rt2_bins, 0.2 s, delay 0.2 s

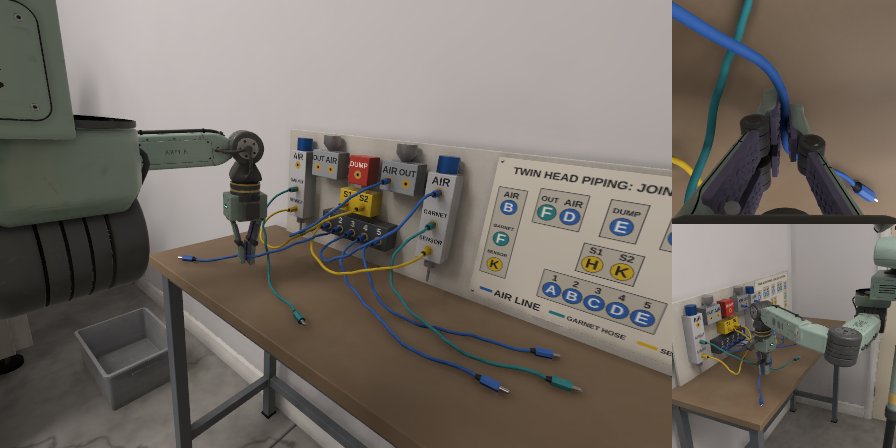R 585 226 47, 0 0 -100, -96 29 0, 4. Base. Camera 166 -353 353, 76 58 -29, 63 -77 8

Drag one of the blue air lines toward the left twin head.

0 128 129 125 128 128 128 255 128 128 128
